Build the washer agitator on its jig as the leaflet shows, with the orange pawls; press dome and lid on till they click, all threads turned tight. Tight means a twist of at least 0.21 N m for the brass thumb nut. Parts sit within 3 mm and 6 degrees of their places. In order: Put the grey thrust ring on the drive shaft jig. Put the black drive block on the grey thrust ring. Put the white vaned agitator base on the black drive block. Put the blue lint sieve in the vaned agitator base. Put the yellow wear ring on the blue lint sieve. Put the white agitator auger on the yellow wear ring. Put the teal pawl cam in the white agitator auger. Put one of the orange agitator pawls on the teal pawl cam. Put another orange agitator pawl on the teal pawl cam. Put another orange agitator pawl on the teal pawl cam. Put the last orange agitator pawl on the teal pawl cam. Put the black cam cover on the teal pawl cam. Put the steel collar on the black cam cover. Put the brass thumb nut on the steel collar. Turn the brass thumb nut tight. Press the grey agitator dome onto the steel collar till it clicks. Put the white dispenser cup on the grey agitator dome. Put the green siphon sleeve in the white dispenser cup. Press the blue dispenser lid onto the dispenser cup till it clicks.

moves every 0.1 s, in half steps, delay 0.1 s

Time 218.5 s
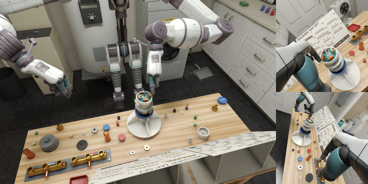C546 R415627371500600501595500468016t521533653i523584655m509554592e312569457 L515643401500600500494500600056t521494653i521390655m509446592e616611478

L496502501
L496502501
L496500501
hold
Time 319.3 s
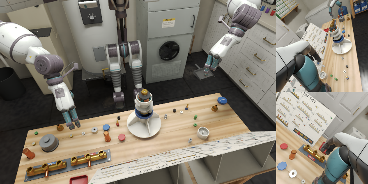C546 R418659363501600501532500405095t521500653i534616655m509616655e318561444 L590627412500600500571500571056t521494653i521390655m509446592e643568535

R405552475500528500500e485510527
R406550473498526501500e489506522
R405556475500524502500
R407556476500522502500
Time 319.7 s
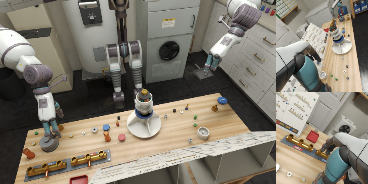C546 R397670358501600501512500401095t521500653i534616655m509616655e315563450 L590627412500600500571500571056t521494653i521390655m509446592e643568535

R417556478498518500500
R432558484498514500500
R455552489500508502500
R483542494500504502500
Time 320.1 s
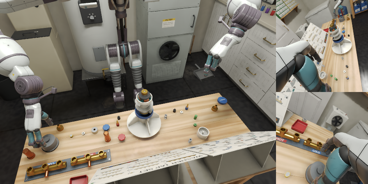C546 R378683353501600500498501400095t521500653i534616655m509616655e314566451 L590627412500600500571500571056t521494653i521390655m509446592e643568535

R499530498
hold
hold
hold
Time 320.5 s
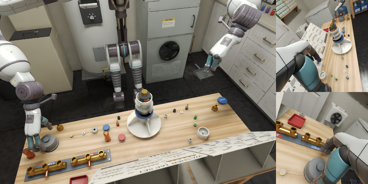C546 R377689353501600500497500400095t521500653i534616655m509616655e315567450 L590627412500600500571500571056t521494653i521390655m509446592e643568535

hold
R493510502
R486520505
R489528504
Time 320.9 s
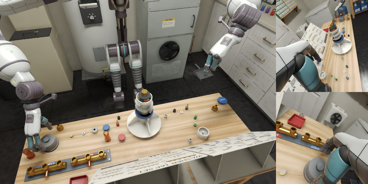C546 R377689353500600500497500400095t521500653i534616655m509616655e315568450 L590627412500600500571500571056t521494653i521390655m509446592e643568535

R495528503
R500530502e510506484
R500528500
R500526498
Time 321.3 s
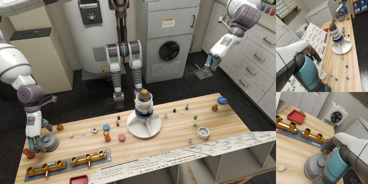C546 R375696354500600500497500400095t521500653i534616655m509616655e317569447 L590627412500600500571500571056t521494653i521390655m509446592e643568535

R500526500
R500514500
hold
hold
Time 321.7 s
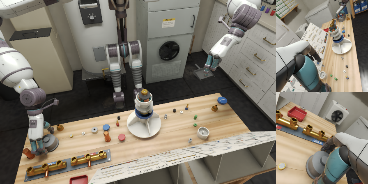C546 R375700354500600500497500400095t521500653i534616655m509616655e318571446 L590627412500600500571500571056t521494653i521390655m509446592e643568535

Rt500502500i500499500m500499500
Rt500505500i500495500m500495500
Rt500505500
Rt500505500i500495500m500495500
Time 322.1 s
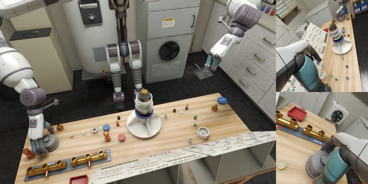C546 R375700354500600500497500400088t521504653i533612655m509612655e318571446 L590627412500600500571500571056t521494653i521390655m509446592e643568535

Rt500505500i500495500m500495500
Rt500505500i500495500m500495500
Rt500505500i500495500m500495500
Rt500505500i500495500m500495500
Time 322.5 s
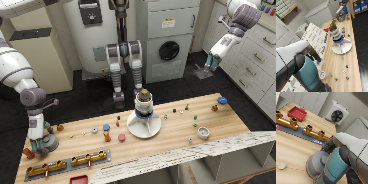C546 R375700354500600500497500400077t521509653i533606655m509607655e318571446 L590627412500600500571500571056t521494653i521390655m509446592e643568535

Rt500504500i500495500m500495500
Rt500499500i501500500m500495500
Rt500506500i500498500m500497499
Rt501521498i499491499m500492498
Rt502535496i499484499m500486497
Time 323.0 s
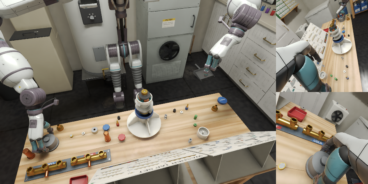C546 R375700354500600500497500400071t521511653i534603655m509603654e318571446 L590627412500600500571500571056t521494653i521390655m509446592e643568535

Rt502537494i499483498m500484496
Rt503537493i498481498m500481496
Ri498480498
hold
hold
